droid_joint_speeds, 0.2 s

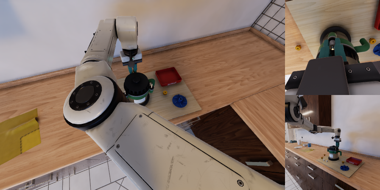R joints -46 77 85 60 -76 -88 -16, 923 128 168, 0 0 -100, 5 -100 0, 15. Torso joints 589. Base. Head -14 59. Camera 508 178 600, 50 -13 -86, -25 -97 0

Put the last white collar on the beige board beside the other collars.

[0.00, 0.03, -0.02, 0.02, -0.01, -0.04, -0.01, 1.00, 0.000, 0.000, 0.000, 0.00, 0.00, 0.00]
